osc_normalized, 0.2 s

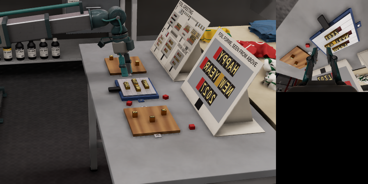R 811 -49 108, 16 -11 -98, 58 82 0, 27. Base. Camera 482 -1742 808, 20 89 -42, 98 -21 2

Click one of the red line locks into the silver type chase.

[-0.013, -0.121, 0.000, -0.033, -0.096, 0.450, 0.43, 0.000, 0.000, 0.000]
